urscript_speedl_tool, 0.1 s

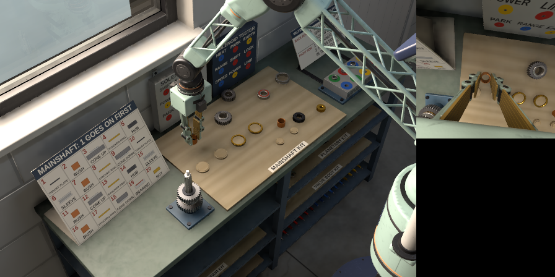R -83 1438 1337, -1 100 0, 73 1 68, 29. Camera 1531, -1 74 68, 100 2 0

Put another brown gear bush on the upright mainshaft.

speedl(in_tool([-0.133, -0.130, -0.150, 0.00, 0.00, 0.00]), a=5)
rq_move(226)
